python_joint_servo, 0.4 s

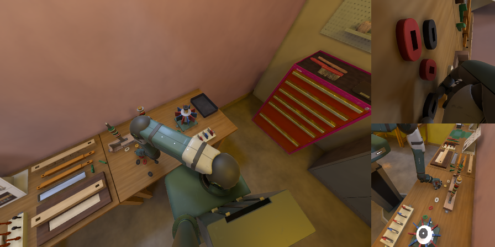R joints -41 83 98 -54 -55, 474 340 1, 64 -9 -76, 14 99 0, 21, tips 17 21 107, 17 71 108, 7 44 69. Torso joints 780. Base. Camera 5 150 978, 51 -18 -84, -33 -94 0
arm.servo_j([-0.722, 1.456, 1.712, -0.945, -0.954])
arm.gripper.move(0.021)
arm.move_thumb(0.017, 0.021, 0.107)
arm.move_index(0.017, 0.071, 0.108)
arm.move_middle(0.007, 0.044, 0.069)
torso.move(0.780)
base.move(0.000, 0.000, 0.000)

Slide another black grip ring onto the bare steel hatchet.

arm.servo_j([-0.725, 1.481, 1.709, -1.016, -1.020])
arm.gripper.move(0.025)
arm.move_thumb(0.016, 0.017, 0.107)
arm.move_index(0.017, 0.074, 0.108)
